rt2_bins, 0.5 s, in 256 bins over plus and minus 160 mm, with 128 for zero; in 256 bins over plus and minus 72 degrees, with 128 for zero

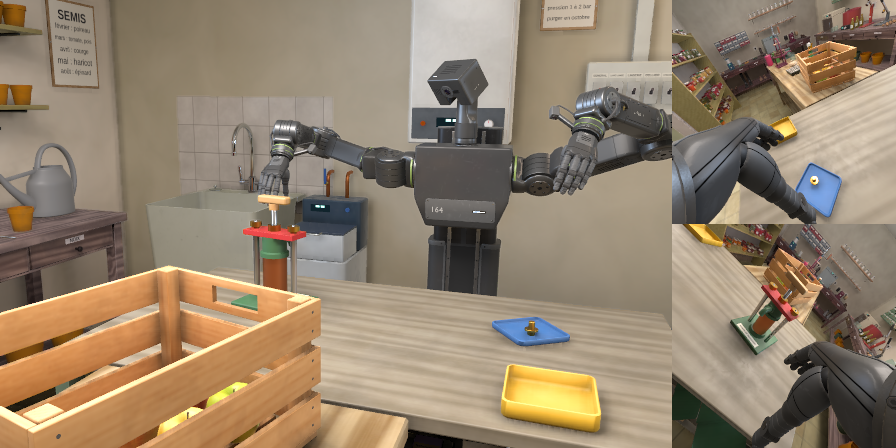R 322 -466 1054, 0 0 -100, 100 0 0, 81, tips 13 -10 103, 18 89 104, 3 90 105, -11 90 102, -24 88 86. L 507 234 1148, 0 -34 -94, -100 0 0, 81, tips 13 10 103, 18 -89 104, 3 -90 105, -11 -90 102, -24 -88 86. Base. Camera 1797 152 1302, -94 -29 -20, -30 96 1

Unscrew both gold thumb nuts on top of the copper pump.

0 128 128 128 128 128 128 0 128 128 128 128 128 128 128 128 128 128 128 128 128 128 128 128 128 128 128 128 128 0 128 128 128 128 128 128 128 128 128 128 128 128 128 128 128 137 62 124
